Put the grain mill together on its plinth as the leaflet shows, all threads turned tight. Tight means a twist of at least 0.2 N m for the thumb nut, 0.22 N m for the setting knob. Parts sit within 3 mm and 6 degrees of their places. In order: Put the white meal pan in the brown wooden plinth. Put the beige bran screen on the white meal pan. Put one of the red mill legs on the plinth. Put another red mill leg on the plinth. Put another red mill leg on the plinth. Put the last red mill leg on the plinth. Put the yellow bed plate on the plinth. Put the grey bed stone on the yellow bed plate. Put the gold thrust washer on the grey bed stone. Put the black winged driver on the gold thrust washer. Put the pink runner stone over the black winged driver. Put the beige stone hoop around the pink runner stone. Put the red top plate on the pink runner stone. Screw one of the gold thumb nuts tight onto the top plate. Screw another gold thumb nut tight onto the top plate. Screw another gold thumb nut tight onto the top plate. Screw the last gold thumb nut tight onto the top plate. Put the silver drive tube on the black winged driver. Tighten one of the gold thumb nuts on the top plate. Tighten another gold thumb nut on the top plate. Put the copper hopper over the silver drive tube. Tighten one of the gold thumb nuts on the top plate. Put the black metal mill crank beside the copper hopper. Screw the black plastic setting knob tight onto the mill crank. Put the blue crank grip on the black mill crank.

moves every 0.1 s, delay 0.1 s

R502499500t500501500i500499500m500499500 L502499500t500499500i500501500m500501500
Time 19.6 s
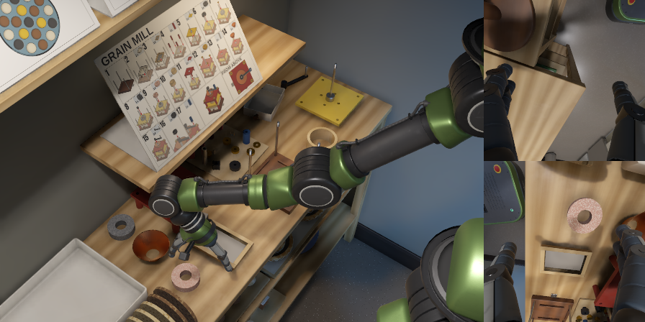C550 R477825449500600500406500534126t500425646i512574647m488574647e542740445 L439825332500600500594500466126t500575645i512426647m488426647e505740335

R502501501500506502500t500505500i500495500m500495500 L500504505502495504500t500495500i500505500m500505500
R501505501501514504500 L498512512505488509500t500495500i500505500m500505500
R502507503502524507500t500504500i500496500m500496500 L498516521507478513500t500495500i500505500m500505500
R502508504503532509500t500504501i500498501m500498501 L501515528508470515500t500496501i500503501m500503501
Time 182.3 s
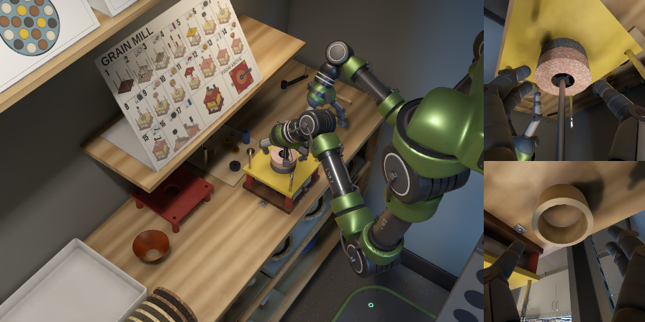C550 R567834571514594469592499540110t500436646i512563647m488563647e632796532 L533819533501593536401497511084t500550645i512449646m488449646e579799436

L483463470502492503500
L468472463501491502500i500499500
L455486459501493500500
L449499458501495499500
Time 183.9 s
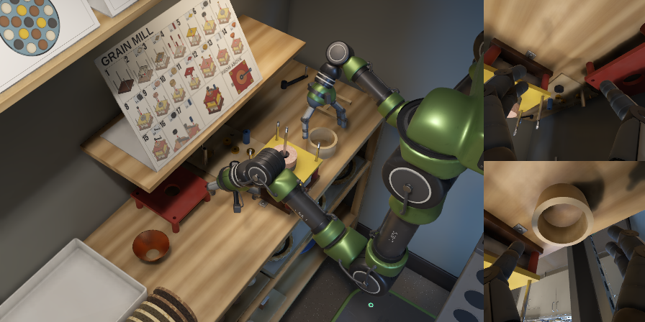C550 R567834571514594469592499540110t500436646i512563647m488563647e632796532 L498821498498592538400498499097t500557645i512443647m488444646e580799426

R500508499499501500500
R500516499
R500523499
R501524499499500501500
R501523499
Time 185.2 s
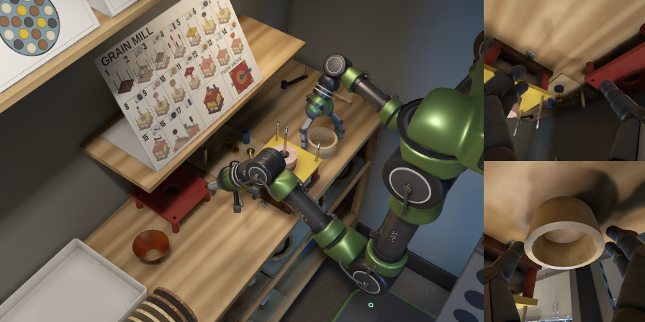C550 R567846571513594468592500539104t500439646i512560647m488560647e633796531 L498821498498592538400498499097t500557645i512443647m488444646e580799426

Rt500504500i500495500m500495500
Rt500504500i500495500m500495500
Rt500504500i500495500m500495500
Rt500504500i500495500m500495500
Rt500504500i500495500m500495500
Ri500497500m500497500
Rt500511501i500492501m500492501
Rt500518500i500486501m500487501
Rt500519499i500485500m500485500
Rt500520499i500484500m500484500
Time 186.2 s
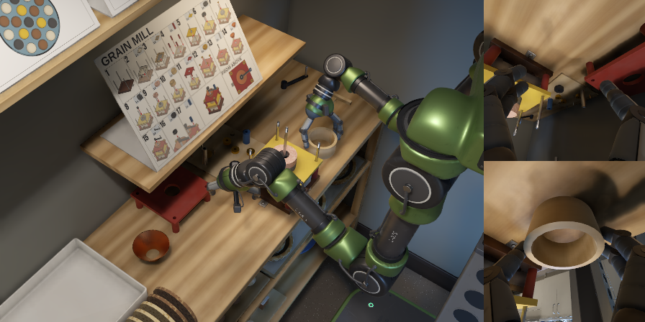C550 R567846571513594468592500539088t500447646i512552647m488552647e633796531 L498821498498592538400498499097t500557645i512443647m488444646e580799426

R501499500
R501496500
R501492499
R500486498
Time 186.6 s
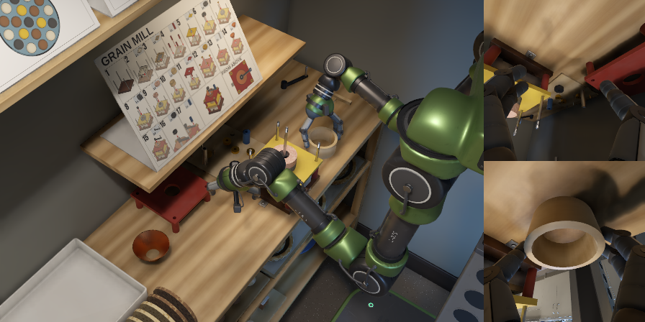C550 R567845571513594468592500539087t500447645i512552647m488552647e633796531 L498821498498592538400498499097t500557645i512443647m488444646e580800426

R499480497500501500500
R496468494500502500500
R494456491500503500500
R492445487500504501500
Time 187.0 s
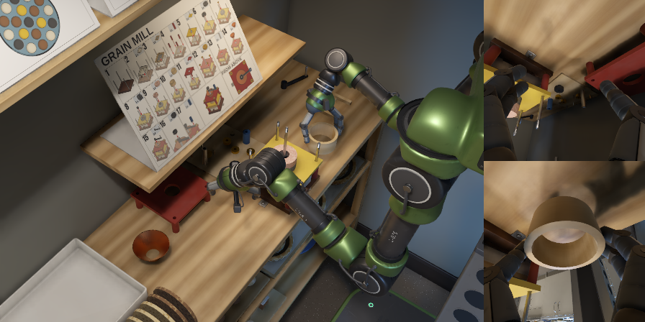C550 R566838570513594468592500538087t500447645i512552647m488552647e633796531 L498821498498592538400498499097t500557645i512443647m488444646e580800426

R490439484499505501500
R489436483499505502500
R487435482499505503500
R485436480499505504500
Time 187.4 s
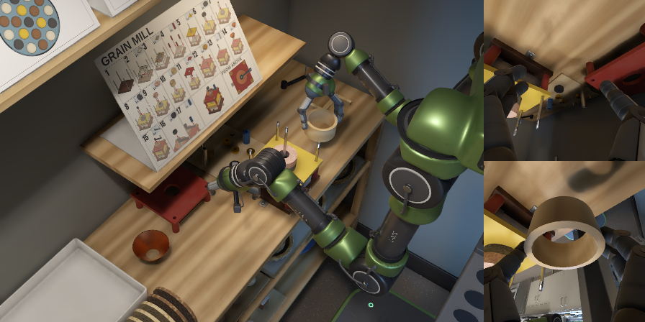C550 R562818565509594467594502533087t500447645i512552647m488552647e631796531 L498821498498592538400498499097t500557645i512443647m488444646e580799426

R482437478499505504500
R479440475499504504500
R475443472499503504500
R469447470499501504500
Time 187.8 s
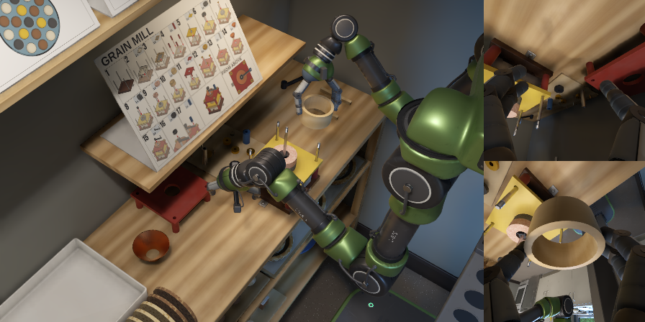C550 R556797558503594467596507528087t500447645i512552647m488552647e626794534 L498821498498592538400498499097t500557645i512443647m488444646e580799426

R465452467499498504500
R460462463500495502500
R458474459500493499500
R461493458501491494500
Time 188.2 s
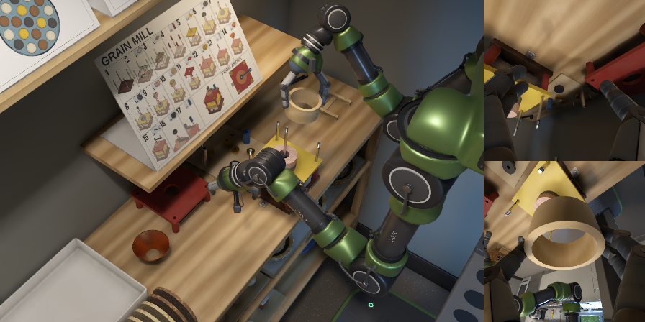C550 R544782547501594466595510530087t500447645i512552647m488552647e615790536 L498821498498592538400498499097t500557645i512443647m488444646e580799426

R469511462501491491500
R481524474501493492500
R492530487
R499530496
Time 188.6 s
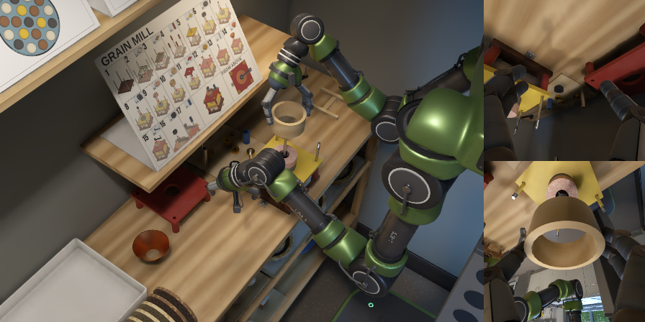C550 R534785535513594468592501539087t500447645i512552647m488552647e605786532 L498821498498592538400498499097t500557645i512443647m488444646e580800426

R502529499
R502528500
R501528500
R501532500
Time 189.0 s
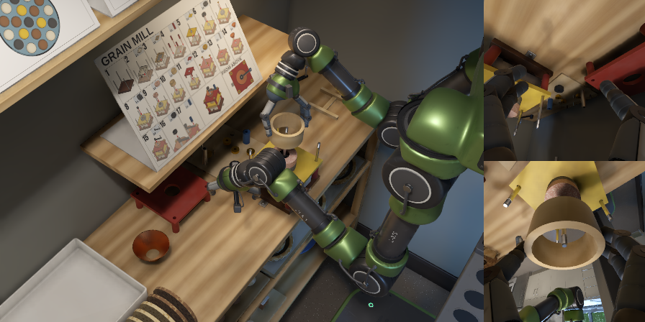C550 R534795535513594468592500540087t500447645i512552647m488552647e609788530 L498821498498592538400498499097t500557645i512443647m488444646e580799426

R500534500
R501534500
R501530500
R502520499
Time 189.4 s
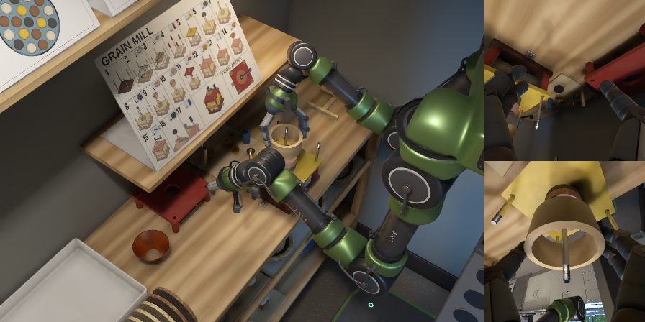C550 R533807535514594468592500540087t500447645i512552647m488552647e613791528 L498821498498592538400498499097t500557645i512443647m488444646e580800426

hold
hold
hold
hold
R501501500
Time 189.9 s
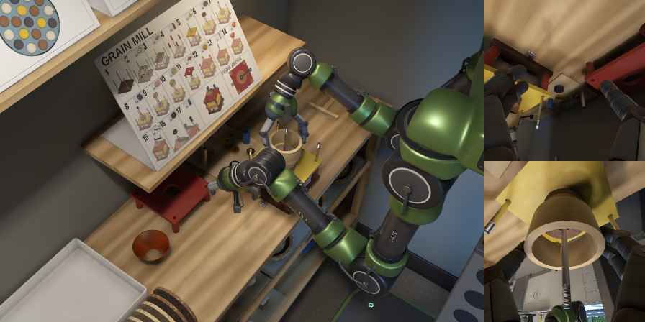C550 R533811535513594468592500540087t500447645i512552647m488552647e615792527 L498821498498592538400498499097t500557645i512443647m488444646e580799426

R501503500
R501505500
R501506500
R501506500
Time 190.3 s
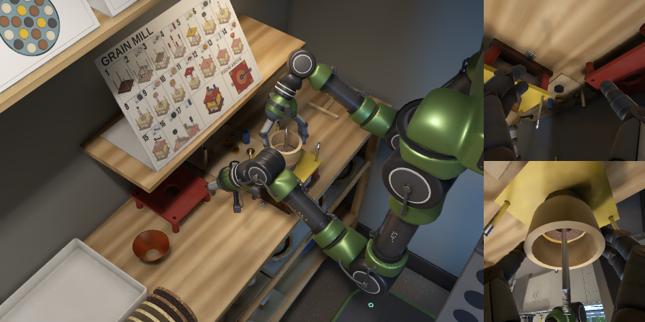C550 R533812535513594468592500540087t500447645i512552647m488552647e616792527 L498821498498592538400498499097t500557645i512443647m488444646e580800426

R501507500
R501506499
hold
hold
